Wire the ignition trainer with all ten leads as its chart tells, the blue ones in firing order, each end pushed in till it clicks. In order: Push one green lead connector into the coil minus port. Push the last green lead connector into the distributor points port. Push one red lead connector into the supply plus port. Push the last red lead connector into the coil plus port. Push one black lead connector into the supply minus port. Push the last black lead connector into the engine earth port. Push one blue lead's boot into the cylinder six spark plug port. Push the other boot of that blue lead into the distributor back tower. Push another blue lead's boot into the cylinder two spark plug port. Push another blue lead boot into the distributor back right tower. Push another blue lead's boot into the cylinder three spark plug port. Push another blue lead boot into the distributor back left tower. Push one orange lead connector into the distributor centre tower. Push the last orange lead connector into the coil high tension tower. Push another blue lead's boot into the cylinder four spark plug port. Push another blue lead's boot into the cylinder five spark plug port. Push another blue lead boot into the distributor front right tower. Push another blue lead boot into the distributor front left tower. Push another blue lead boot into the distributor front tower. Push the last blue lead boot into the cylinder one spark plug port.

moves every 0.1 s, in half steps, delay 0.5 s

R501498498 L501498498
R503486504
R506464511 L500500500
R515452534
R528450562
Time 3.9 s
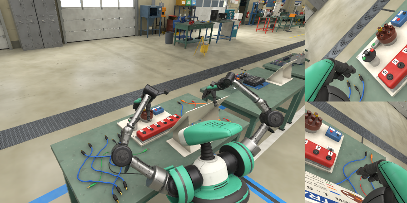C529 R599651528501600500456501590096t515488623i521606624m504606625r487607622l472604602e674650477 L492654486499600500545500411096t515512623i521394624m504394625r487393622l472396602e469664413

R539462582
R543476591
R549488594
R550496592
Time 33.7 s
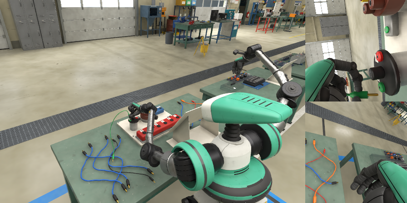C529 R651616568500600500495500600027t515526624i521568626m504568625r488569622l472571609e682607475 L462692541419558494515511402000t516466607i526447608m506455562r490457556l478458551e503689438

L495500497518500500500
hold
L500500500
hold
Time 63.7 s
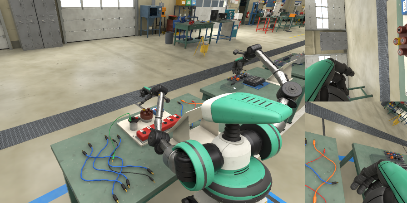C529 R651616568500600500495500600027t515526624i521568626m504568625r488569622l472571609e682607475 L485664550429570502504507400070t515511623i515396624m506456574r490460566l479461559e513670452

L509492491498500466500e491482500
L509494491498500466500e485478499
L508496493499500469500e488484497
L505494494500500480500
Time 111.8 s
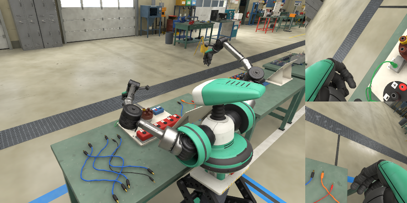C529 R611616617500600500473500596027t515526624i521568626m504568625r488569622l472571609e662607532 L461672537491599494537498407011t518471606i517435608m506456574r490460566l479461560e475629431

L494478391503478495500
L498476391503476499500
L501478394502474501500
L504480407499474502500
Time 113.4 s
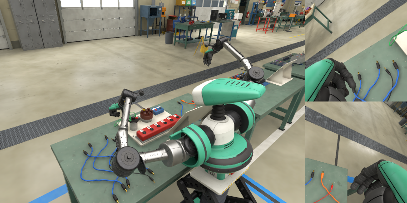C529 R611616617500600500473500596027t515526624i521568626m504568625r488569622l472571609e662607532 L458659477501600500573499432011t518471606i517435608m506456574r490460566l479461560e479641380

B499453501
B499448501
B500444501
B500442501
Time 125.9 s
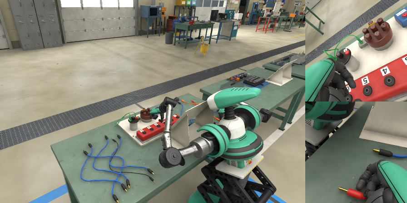C529 R669732591532586460422500438008t518530606i518563608m506544574r490540566l479539559e735709580 L513690521501600500574499433011t518471606i517435608m506456574r490460566l479461560e529685431

Rt500503500i501495500
Rt500501499i500499499
Rt500504499i500496498m500500499r500500498l500500499
Rt500506497i501494496m500500497r500500497l500500497
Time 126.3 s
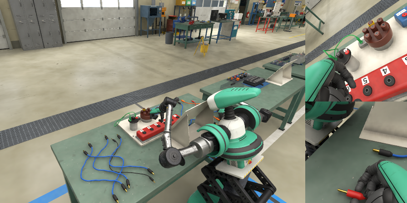C529 R669732591532586460422500438003t518533606i518558608m506544574r490540566l479539559e735709580 L513690521501600500574499433011t518471606i517435608m506456574r490460566l479461560e529685431

Rt500507497i501493497
Rm500500497r500500497l501500497
Rt500505498i501494498m500500497r500500497l501500497
Rt500506497i501494497m500500497
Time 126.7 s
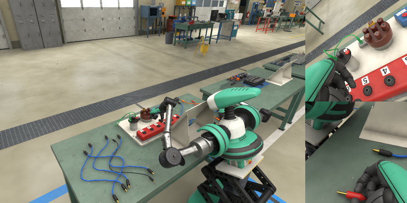C529 R669733592532586460422500438002t518534606i519556608m506544574r490540566l479539559e735709580 L513690521501600500574499433011t518471606i517435608m506456574r490460566l479461560e529685431

Rm500500497r500500497l500500498
Rm500500497l500500498
Rm500500497r500501497
R501492498 L501490498
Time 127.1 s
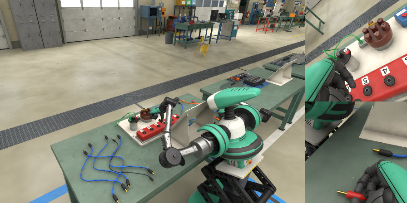C529 R669733592532586460422500438000t518534606i519555608m506544570r490540562l479539556e735709580 L513690521501600500574499433011t518471606i517435608m506456574r490460566l479461560e529685431

R503476499502500501500m500500497l500501499e494504495 L504472497502500501500e503482499
R503458499t500505498i501495498m500501498r499501498e492492494 L504454497e504464497
R501444498502500501500t500503499i500497499r499501499e491472496 L504444495e501456503
R502446496m500500501r499502500l500501500e492464498 L502446496e498462508
R499452502i501496498m500500502r500501501l500501501e495462497 L497454501e501464507
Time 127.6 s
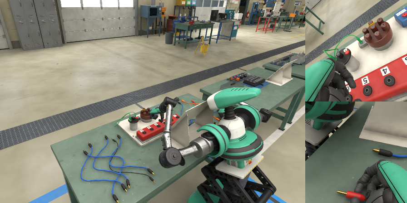C529 R669732591532586460422500438000t518534606i519555608m507544565r491540558l479539553e735709580 L513690520501600500574499433011t518471606i517435608m506456574r490460566l479461560e528685431

R499458502m500500503r500500502e495460496 L498460504e502464505
R499460502m500500502e495460496 L499462502e503466504
R500468500e496460494 L497470501e506466501
R500484500500500500500e498470495 L496488503498500499500e504480500
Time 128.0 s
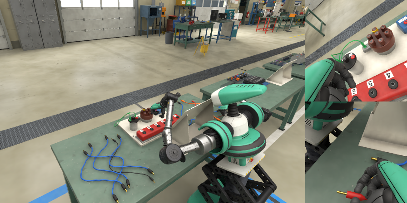C529 R670721591532586461422500438001t517534606i518556608m507545564r490542557l479540552e733705579 L514678520500600501574500433011t518471606i517435608m506456574r490460566l479461560e529678432

Le501496503
R497502501l501499501 L499504502
hold
hold
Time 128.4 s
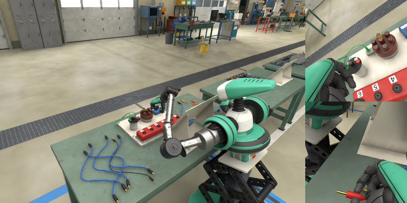C529 R669713591532586460422500438001t517534606i519556608m507544566r490542559l478541553e732696578 L514670520500600500574500433011t518471606i517435608m506456574r490460566l479461560e529670433

Rm500500501
R502486501500502500500t501505498i501495497m499500500l500501500e505482504
R498464504498506499500i501494497m500500498r500501498l500501499e515454511
R490438511496516498500t501506498l500501498e515440516
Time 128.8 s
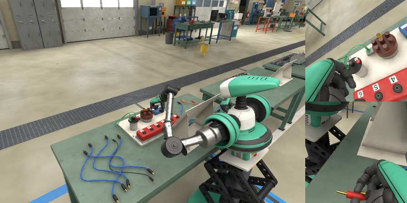C529 R669713592532586460422500438001t517534606i519556608m507544566r490542559l479540554e732694578 L513671521501600499574499432011t518471606i517435608m506456574r490460566l479461560e529670433

R483422518495528497500m500500497r500501498e505450518
R480418524493538497500m500501498r500501498l500501498e504464511
R480428524491544496500t501506497i501494497
R479436526488546497500t501507496i501493496
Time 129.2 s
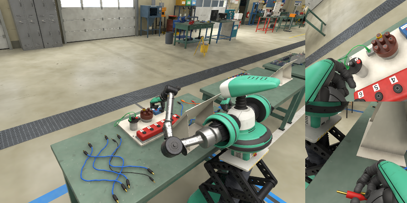C529 R669709592531586459420500439001t518534606i519556608m506544566r490542559l478541554e733690579 L514670521501600499574499432011t518471606i517435608m506456574r490460566l479461560e529669433

R482442525486546496500t501508496i501492495
R483448523484546497500t501507497i501493496
R483452521483548499500t500505498i501494497
R484454519482548500500
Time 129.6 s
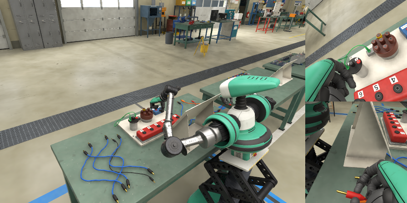C529 R664693596522583448408500462001t518534607i519555608m506545563r490543556l478542551e734681582 L513670520501600499574499432011t518471606i517435608m506456574r490460566l479461560e529669433

R487456518481546502500
R487458518480546504500
R487460518480546506500
R488462516480544506500
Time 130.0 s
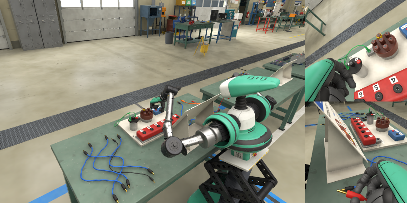C529 R660681601503576435400500496001t518535606i519555608m506545563r490543556l478542551e734682581 L513670520501600499574499432011t518471606i517435608m506456574r490460566l479461560e529669433

R489462515479544508500
R489462515479544512500
R489462515480544515500
R488462512482544516500e505528476
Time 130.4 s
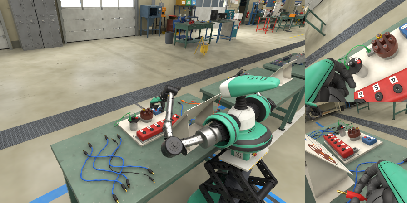C529 R656672605477566428405500530001t517535607i519555608m506545563r490543556l478542551e734687579 L513670521501600499574499432011t518471606i517435608m506456574r490460566l479461560e529669433

R488462512481542517500
R488462512482542520500
R488460512483542523500
R486460511482540525500t501506497 L500500500
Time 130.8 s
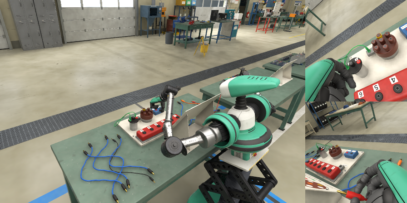C529 R652664608449552431420500560001t517535607i519555608m506545563r490543556l478542551e734694575 L514670521501600499574499432011t518471606i517435608m506456574r490460566l479461560e529669433

R483460512483538527500
R481458513486536531500
R481456513486534533500
R480452515487532536500t501507497i502493496
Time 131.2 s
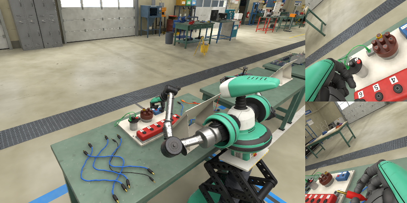C529 R648655612423534446443500582001t517535607i519555608m506545563r490543556l478542551e735700570 L514670521501600500574499432011t518471606i517435608m506456574r490460566l479461560e529670434

R476448518488528539500t501508496i502492495
R473444520489520541500t501509495i502491494
R471440524490512544500t501511494i501490494
R468436527490506544500t501512494i501489494
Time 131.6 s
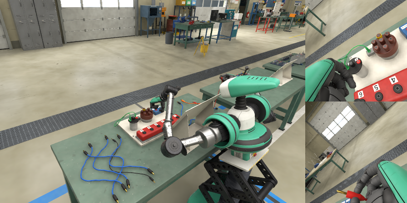C529 R644645616406511468467500595001t517535606i519555608m506545563r490543556l478542551e734705566 L513670521501600499574499432011t518471606i517435608m506456574r490460566l479461560e529670434

R467434529490502544500
R464430529493500543500
R463428531493500539500
R464422534493500534500
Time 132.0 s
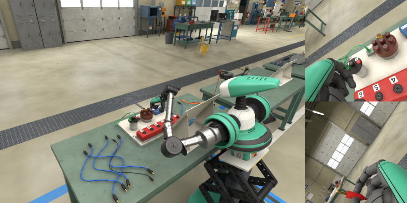C529 R638632621403480483483500599001t517535606i520555608m506545563r490543556l478542551e734703567 L514670521501600499574499432011t518471606i517435608m506456574r490460566l479461560e529670434

R463416536494500531500
R461410537495502524500
R459406536496502518500
R463410531497502512500
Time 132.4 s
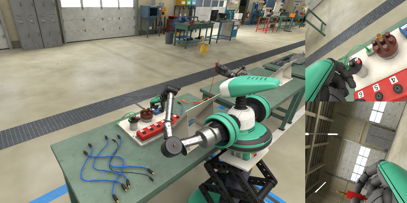C529 R630616628414451486484500599000t517535607i520555608m506545563r490543556l478542551e728698579 L514670521500600499574499433011t518471606i517435608m506456574r490460566l479461560e529670434

R473418525
R483432518
R492450512
R497470505
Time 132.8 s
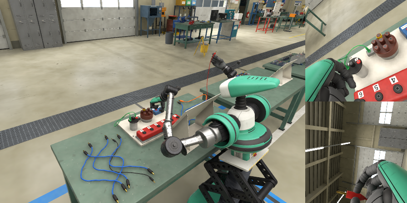C529 R623599635424436487484499599000t517535607i520555608m506545563r490543556l478542551e712698591 L513670521500600499574499433011t518471606i517435608m506456574r490460566l479461560e529670434

R499488502t501511495
Rt501507496i500493496m500500499r500500499
Rt501506497i500494497
hold
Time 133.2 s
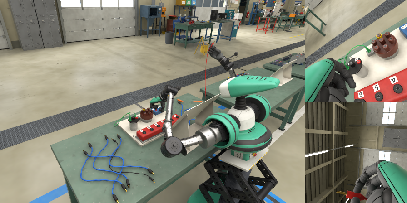C529 R618582640427433488484499599000t517535607i520555608m506545563r490543556l478542551e696686601 L513670521500600499574499432011t518471606i517435608m506456574r490460566l479461560e529670434

R500498500
hold
hold
hold
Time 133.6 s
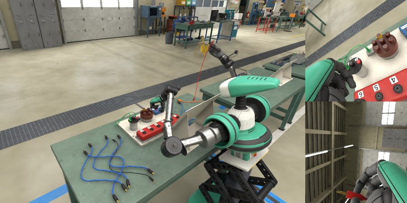C529 R618581640426433488484500599001t517534607i519555608m506545562r490543556l478542551e695685602 L513670521501600499574499432011t518471606i517435608m506456574r490460566l479461560e529670434

hold
hold
hold
hold
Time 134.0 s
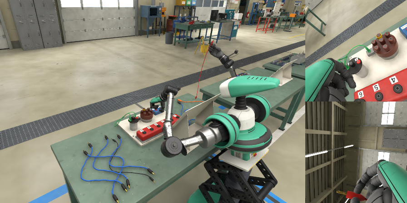C529 R618581640426433488484500599001t517534607i519555608m506545562r490543556l478542551e695685602 L513670521501600499574499432011t518471606i517435608m506456574r490460566l479461560e529670434

hold
hold
hold
hold
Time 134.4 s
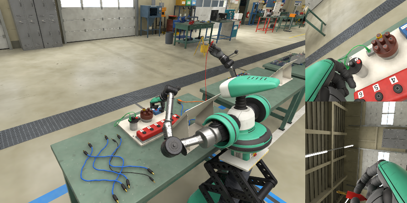C529 R618581640426433488484500599001t517534607i519555608m506545562r490543556l478542551e695685602 L513670521501600499574499432011t518471606i517435608m506456574r490460566l479461560e529670434

B500500501
B498500511
B495500529
B493500545
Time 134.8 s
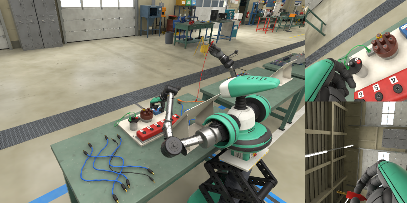C529 R618581640426433488484500599001t517534607i519555608m506545562r490543556l478542551e695685602 L513670521501600499574499432011t518471606i517435608m506456574r490460566l479461560e529670434

B491501552
B491501551
B493500540
B497500523
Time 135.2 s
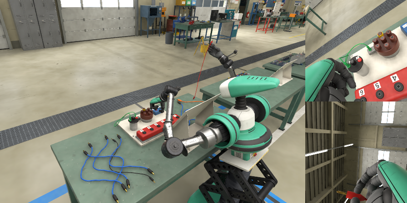C529 R612581639427433486480500598001t517534607i519555608m506545562r490543556l478542551e691685603 L513671515501600499576499435011t518471606i517435608m506456574r490460566l479461560e532670428

hold
hold
hold
hold
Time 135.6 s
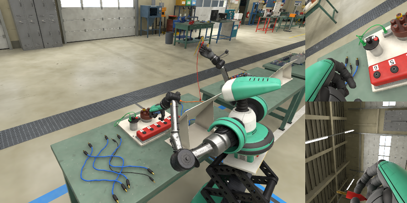C529 R592580627430433475467500594001t517534607i519555608m506545562r490543556l478542551e675685604 L512670491501600500585499447011t518471606i517435608m506456574r490460566l479461560e543670409

hold
hold
hold
hold
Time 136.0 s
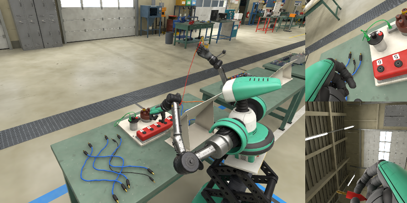C529 R590581627430433474465500594001t517534607i519555608m506545562r490543556l478542551e674685605 L511670490501600500585499448011t518471606i517435608m506456574r490460566l479461560e544670407

hold
hold
hold
hold
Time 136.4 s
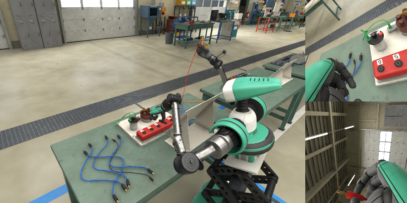C529 R591581627430433474465500594001t517534607i519555608m506545562r490543556l478542551e674685605 L512670490501600500585499448011t518471606i517435608m506456574r490460566l479461560e544670407

hold
hold
R500500500502500501500
R498502499511504505500
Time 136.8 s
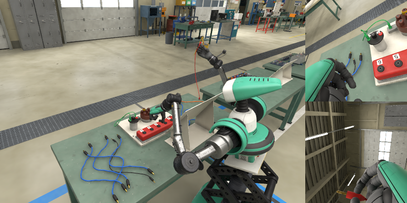C529 R591581627430433474466500594001t517534607i519555608m506545562r490543556l478542551e674685605 L512670490501600500585499448011t518471606i517435608m506456574r490460566l479461560e544670407

R494508499523508508500
R484522497534510512500
R473534496542514513500
R465546495546516515500m500500501
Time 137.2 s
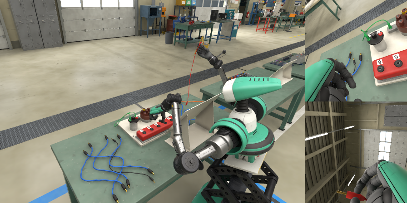C529 R591581627430433474466500594001t517534607i519555608m506545562r490543556l478542551e674685605 L512670490501600500585499448011t518471606i517435608m506456574r490460566l479461560e544670407

R464550492547516513500
R462552491548516511500
R460552490549514510500
R459554489547514509500
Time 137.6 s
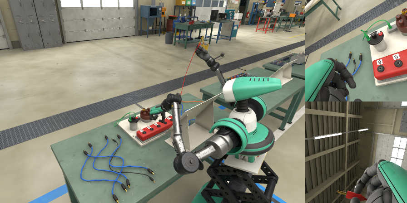C529 R587585626432436464474475593001t517534607i519555608m506545562r490543556l478542551e673689603 L512670490501600500585499448011t518471606i517435608m506456574r490460566l479461560e544670407

R459554488548516507500
R459556488548516505500
R459554488547516504500
R459554488547516502500
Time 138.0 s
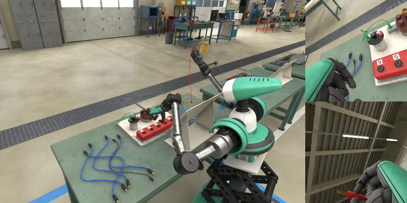C529 R579597624432446450487442580001t517534607i519555608m506545563r490543556l478542551e670692602 L512670490501600500585499448011t518471606i517435608m506456574r490460566l479461560e544670407

R459554488548516501500
R459552488547516498500
R459552488547516498500
R461552488547516498500t501508496i502492496
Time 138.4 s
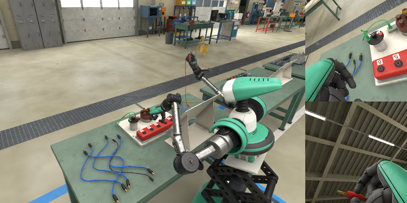C529 R570610621427463442498417556001t517534607i519555608m506545563r490543556l478542551e666691602 L512670490501600500585499448011t518471606i517435608m506456574r490460566l479461560e544670407

R460552486548518496500t501507497i502494497
R460552486547518494500t501508496i501493496
R460550486547518494500t501509496i500491495
R460550486546518491500t501510495i501490494
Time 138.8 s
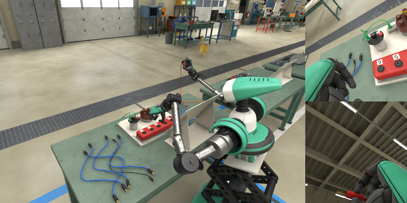C529 R560622618420485442502403523001t517534607i519555608m506545563r490543556l478542551e660687602 L512670490501600500585499448011t518471606i517435608m506456574r490460566l479461560e544670407

R459552483546518491500t501511494
R459554483546518491500t501513493i502489493
R458554482547518489500
R458554482546518486500t502513493
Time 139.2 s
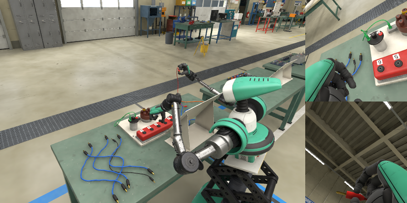C529 R551635615413507451498401488001t517534607i519555608m506545563r490543556l478542551e657684603 L512670490501600500585499448011t518471606i517435608m506456574r490460566l479461560e544670407

R458556482544518486500
R458556482544516486500
R456558481544516486500
R455560479544518486500
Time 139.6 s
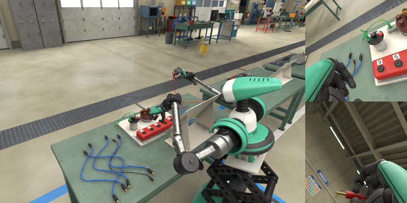C529 R542647612409528469487411456000t517534607i522555609m506545563r490543556l478542551e656681603 L512670490501600500585499448011t518471606i517435608m506456574r490460566l479461560e544670407

R453562478543518483500
R452564480542516482500
R452566480542516482500
R452568480542516480500
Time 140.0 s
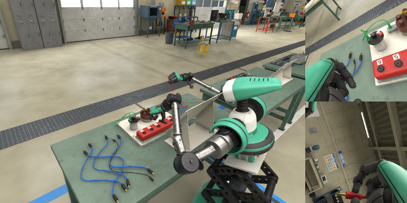C529 R533660609411545493472433432000t517534607i523554608m506545563r490543556l478542551e655677604 L512670490501600500585499448011t518471606i517435608m506456574r490460566l479461560e544670407

R454572480541518479500t504513493i499489493
R456578481538516480500
R457582484535514481500
R466578488525510485500
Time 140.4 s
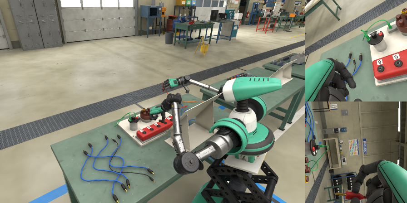C529 R522674606418554519456462419000t517534607i523554608m506545563r490543556l478542551e651672603 L512670490501600500585499448011t518471606i517435608m506456574r490460566l479461560e544670407

R476572491513506491500
R487556494
R495538496t501510495i502491495
R500520500t501509495i502492495
